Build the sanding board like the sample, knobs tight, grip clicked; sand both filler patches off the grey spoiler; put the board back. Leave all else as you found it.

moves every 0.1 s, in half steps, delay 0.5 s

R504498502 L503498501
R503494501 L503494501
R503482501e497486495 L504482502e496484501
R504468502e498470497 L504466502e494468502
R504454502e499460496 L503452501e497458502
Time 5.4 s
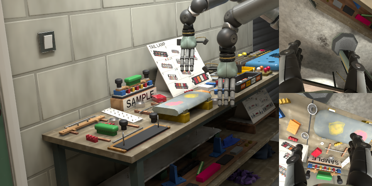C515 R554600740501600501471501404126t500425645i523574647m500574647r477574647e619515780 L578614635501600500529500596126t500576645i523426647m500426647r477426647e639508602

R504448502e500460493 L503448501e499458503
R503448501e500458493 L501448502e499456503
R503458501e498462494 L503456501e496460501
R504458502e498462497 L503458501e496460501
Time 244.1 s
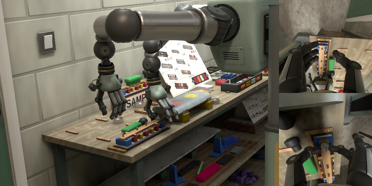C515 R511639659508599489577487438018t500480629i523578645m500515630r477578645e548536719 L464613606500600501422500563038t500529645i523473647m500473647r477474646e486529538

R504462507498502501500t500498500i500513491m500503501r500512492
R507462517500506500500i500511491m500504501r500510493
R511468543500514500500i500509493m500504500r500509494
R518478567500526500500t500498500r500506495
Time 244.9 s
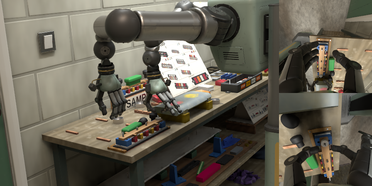C515 R511631662507599488575487436031t500475629i523598632m500523631r477598633e551531725 L464613606500600501422500563038t500529645i523473647m500473647r477474646e486529538

R524504599499538498500r500503497e561498560
R526502598500538500500r500502498e564502554
R525504601502538499500e564504551
R524504599501538497500e559508543
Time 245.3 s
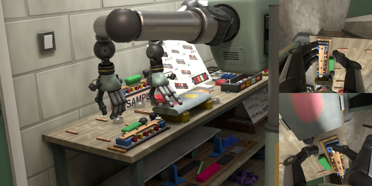C515 R514629678505599486560486421034t500474629i523603629m500525631r477599632e560531737 L464613607500600501422500563038t500529645i523473647m500473647r477474646e486529538

R521498598499538498500e558500538
R526506598499536498500
R527506600500536500500
R524504599500538500500
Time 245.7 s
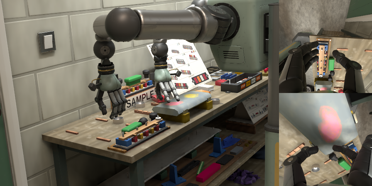C515 R519630699502599485535486407034t500473629i523603629m500525631r477602630e573531751 L464613607500600501422500563038t500529645i523473647m500473647r477474646e486529538

R524504599499538498500
R526504598499538498500
R524510592500536500500
R520516582500532500500
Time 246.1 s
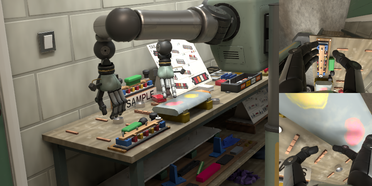C515 R523631721500599485508485401034t500473629i523602629m500525631r477602629e587532760 L464613607500600501422500563038t500529645i523473647m500473647r477474646e486528538

R514522558500520500500
R509524532502512499500
R506516513502506499500
hold
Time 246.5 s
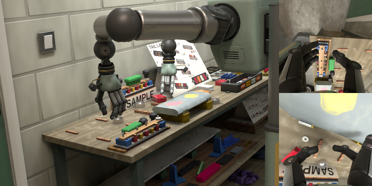C515 R528633742496599484480484403034t500473629i523602629m500525631r477602629e599534765 L464613607500600501422500563038t500529645i523473647m500473647r477474646e486528538

hold
hold
hold
hold
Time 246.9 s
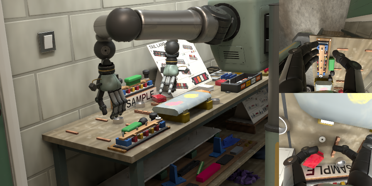C515 R531638756494599485462484409034t500473629i523602629m500525631r477602629e604538767 L464613607500600501422500563038t500529645i523473647m500473647r477474646e486528538

hold
hold
hold
R499516498e486502497
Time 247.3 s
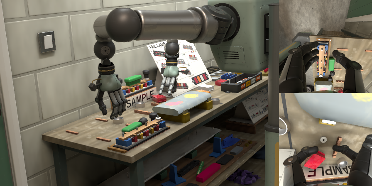C515 R531638756494599485462484409034t500473629i523602629m500525631r477602629e604538767 L464613607500600501422500563038t500529645i523473647m500473647r477474646e486528538

R498534497
R499542498
R500538500
R502532499
R503524498
R502512499
hold
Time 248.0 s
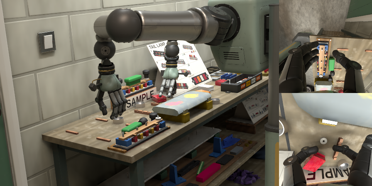C515 R530642755494599485462484409034t500473629i523602629m500525631r477602629e602539766 L464613606500600500422500563038t500529645i523473647m500473647r477474646e486529538

hold
hold
R503502501
R503506501
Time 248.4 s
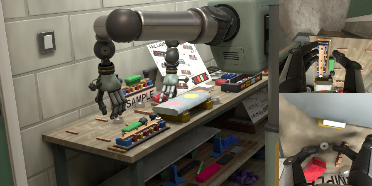C515 R530650755494599485462484409034t500473629i523602629m500525631r477602629e601543765 L464613607500600501422500563038t500529645i523473647m500473647r477474646e486529538

R504508499
R503506498
R502504499
R502498499
hold
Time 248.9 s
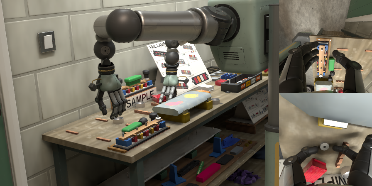C515 R530650755494599485462484409034t500473629i523602629m500525631r477602629e601543765 L464613607500600501422500563038t500529645i523473647m500473647r477474646e486529538

hold
hold
hold
hold
R503500501t500503500m500497500
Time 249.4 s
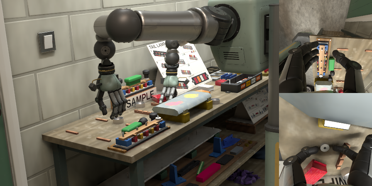C515 R530651755494599486462485409034t500473629i523602629m500525631r477602629e600544765 L464613607500600501422500563038t500529645i523473647m500473647r477474646e486529538

Rt500507500m500493500
Rt500510500m500490500
Rt500499500m500499500
Rt500501499i500498501m500497498r500497502
Rt500502498i500494505m500495497r500494505
Ri500494505r500494505
Ri500494505r500494505
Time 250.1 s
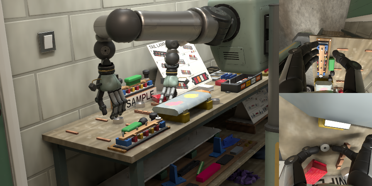C515 R530651755494599486462484409027t500477629i523602629m500521631r477602629e600544765 L464613607500600501422500563038t500529645i523473647m500473647r477474646e486529538

Rt500503499i500494505m500496499r500494505
Ri500493505r500493505
R502496499t500503500i500493505r500493504 L504498502t500501500i500499500m500498500r500498501
R502486499t500504500m500495499r500493504 L510504520496500501500t500504500i500496500m500495500r500495501
R503472501t500504499i500495503r500493504 L520510542489498502500r500495500e463468565
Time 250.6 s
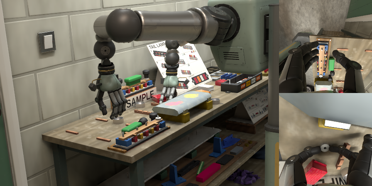C515 R530651755494599485462484409018t500480628i523597634m500515629r477597634e600544765 L464613607500600501422500563038t500529645i523473647m500473647r477474646e486529538

R504458502i500497502m500494498r500493504 L532516567482498502500e448448611
R506448501500498500500t500504498r500493504 L539518589478498503500t500502500e444434656
R514442503500492500500i500498501m500493497 L544522596476496504500e453448677
R521442503498486501500i500499500r500496502 L545524597476496504500e471462686
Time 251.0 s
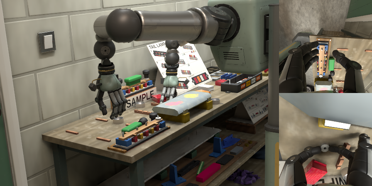C515 R530651755494599485462484409017t500480628i523591639m500515629r477590639e600544765 L464613607500600501422500563038t500529645i523473647m500473647r477473646e486529538

R530448502500480500500 L545526597478498503500e492476692
R538454504500474500500i500498501 L545524597478500503500e513484692
R545464504500468500500i500496502 L543524599478500503500e532494687
R549474506499464498500 L543524599478500503500e548514679
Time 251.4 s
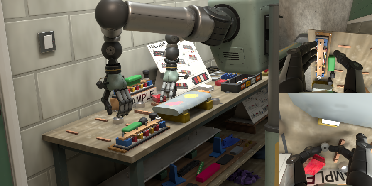C515 R530643755494599486463485408016t500481629i523587641m500515630r477582643e603539766 L470616620499599489421506561046t500532645i523469647m500469647r477469646e476519560

R550480508499464498500 L543526599478500503500e567520671
R552484507500462500500t500504499i500498501m500493496r500499500 L541526595478502503500e583530663
R551486505502462499500 L539524592478502503500e599532651
R553486504502462499500 L536522581479502501500e603542628
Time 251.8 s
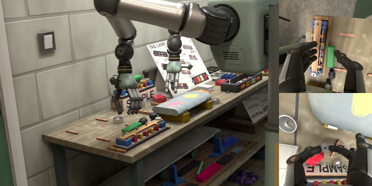C515 R536632756496599485477484404016t500481629i523585642m500515631r477579645e609533768 L479622641497596471420515558047t500533645i523469647m500468647r477468646e474513600

R551486505500464500500 L526514562487502502500e582544589
R550486503500464500500 L516510540493500500500e559538557
R549484502502462499500 L507504517497500499500e535520532
R549486502502462499500 L501502502e512510511
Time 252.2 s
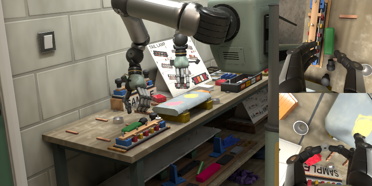C515 R548627759501599484507484402016t500481629i523581644m500515630r477578645e618528769 L489629665495588453419525554047t500533645i523469647m500468647r477468646e493518645

R545486504500466500500 L499498496501500502500e502508503
R544488505499470498500 Le501506502
R533490502501476497500
R523494502502484499500
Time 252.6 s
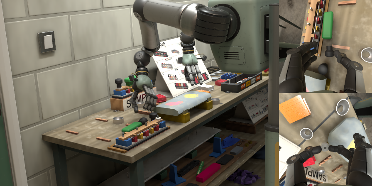C515 R560624761505599485534484407016t500481629i523580644m500515630r477577645e626526769 L495632678495583444420530552047t500533645i523469647m500468647r477468646e506524658

R511496498500492500500 L501500497
hold
hold
R501498497
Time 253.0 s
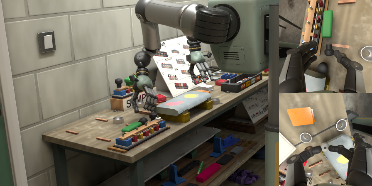C515 R569622762509599486556484419016t500481629i523580644m500515630r477577645e632525769 L495632678494583445420529552047t500533645i523469647m500468647r477468646e506525658

hold
hold
R499498496 L501498494
hold
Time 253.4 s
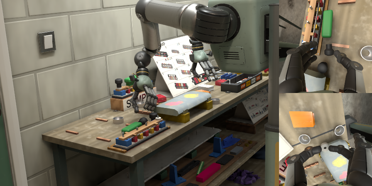C515 R571621762510599487560484422016t500481629i523580644m500515630r477577645e633525769 L495632678494583445420529552047t500533645i523469647m500468647r477468646e506525658

hold
hold
hold
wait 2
L502510496506500501500
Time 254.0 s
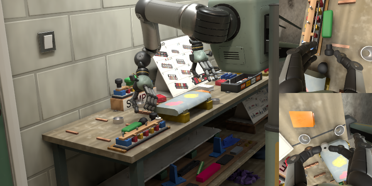C515 R571621762510599487560484422016t500481629i523580644m500515630r477577645e633525769 L495632678494583445420529552047t500533645i523469647m500468647r477468646e505525658

L504520495514498503500
L505526497517498503500
L503526498517498503500
L504530499514498503500
R501498497 L503532498t500498500i500503499m500503499r500501500
L501536497t500495500i500506499m500506499r500505500
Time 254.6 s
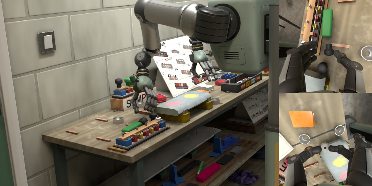C515 R571621762510599487560484422016t500481629i523580644m500515630r477577645e633525769 L495634678494585447419527552047t500533645i523469647m500468647r477468646e504525657

L501534497
L501520497t500495500i500505500m500505500r500505500
L501506497t500495500i500504500m500504500r500505500
Lt500498499i500500501m500500501r500501500
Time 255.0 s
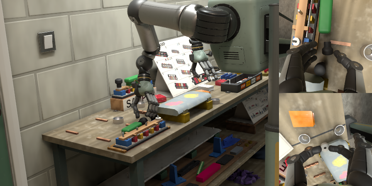C515 R571621762510599487560484422016t500481629i523580644m500515630r477577645e633525769 L495640678493590456418520554047t500533645i523469647m500468647r477468646e498525652

L501498497500502500500t500494498i500502499m500503499r500502499
Lt500488497i500505499m500506499r500505499
Lt500485495i500507498m500509497r500507498
Lt500487496m500510497
